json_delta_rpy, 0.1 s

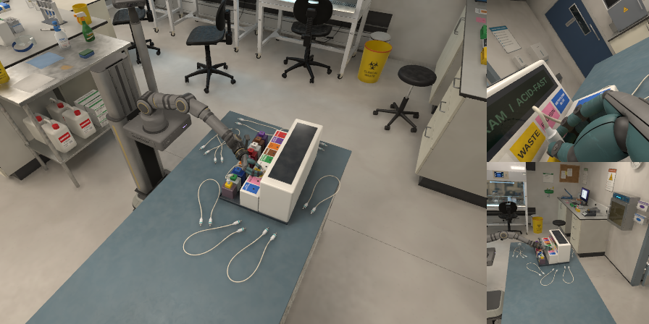R 794 -109 993, 98 6 -16, 6 -100 1, 6, tips 17 32 104, 19 51 105, 6 50 105. Base. Camera 1158 -915 1977, -34 60 -72, 88 48 -1

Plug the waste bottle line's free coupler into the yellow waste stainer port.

{"arm": {"position": {"x": -0.1, "y": 0.7, "z": -0.3}, "grip": 0.00, "middle": {"middle_x": -0.2, "middle_y": -1.1, "middle_z": -0.3}}}
